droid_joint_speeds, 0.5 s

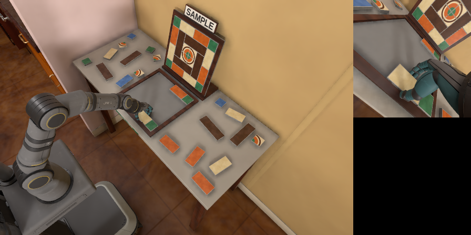R joints 5 28 11 108 -27 15 28, 537 48 27, -11 1 -99, 99 -1 -11, 47, tips 12 10 105, 18 69 105, 4 69 105. Torso joints 505. Base. Camera 232 -534 960, 38 41 -83, 74 -67 1

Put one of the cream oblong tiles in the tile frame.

[-0.01, -0.02, -0.01, 0.04, 0.00, -0.01, 0.01, 0.33, 0.000, -0.005, 0.000, 0.000, 0.006, 0.000, 0.000, 0.004, 0.000, 0.000, 0.000, 0.000, 0.000]
